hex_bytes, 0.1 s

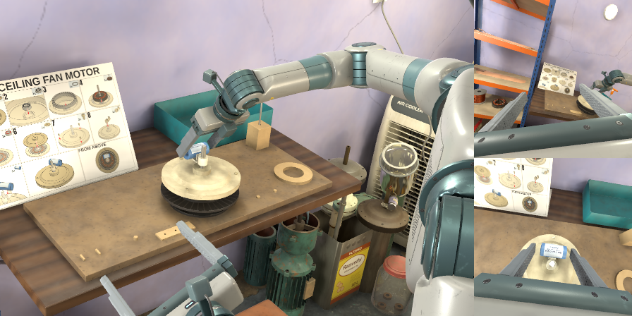R -24 758 1409, -36 82 44, 78 0 63, 84. L -74 613 774, -54 8 84, 74 -43 51, 128. Base. Camera 920, 5 48 87, 100 -10 0

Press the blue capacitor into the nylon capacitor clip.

7F37FE70B808802805081800800800800800800000800800800
